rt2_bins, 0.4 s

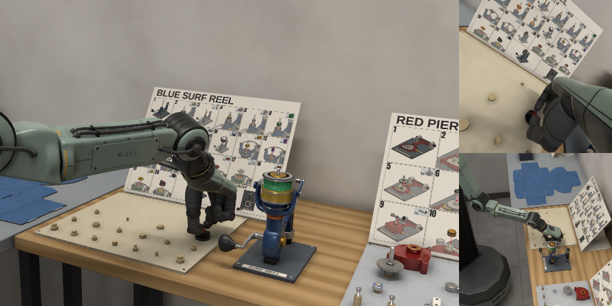R 598 290 14, -2 2 -100, 72 69 0, 4, tips 22 40 128, 24 73 131, 8 52 89, -13 48 80. Base. Camera 360 -660 440, 28 93 -25, 96 -28 5

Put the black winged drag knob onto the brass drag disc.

0 128 128 127 128 128 128 255 128 132 129 128 124 128 128 128 128 128 128 128 128 128 128
